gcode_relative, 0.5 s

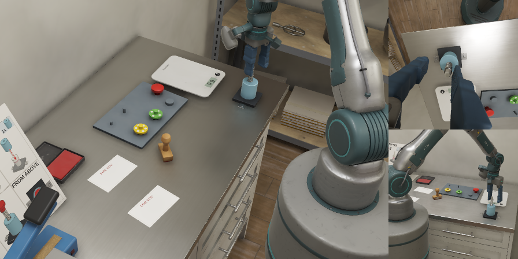R 555 -215 1028, 0 0 -100, 0 100 0, 52. Camera -330 865 1965, 54 -52 -66, -65 -76 7

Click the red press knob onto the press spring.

G91 G1 X32.9 Y43.3 Z32.1
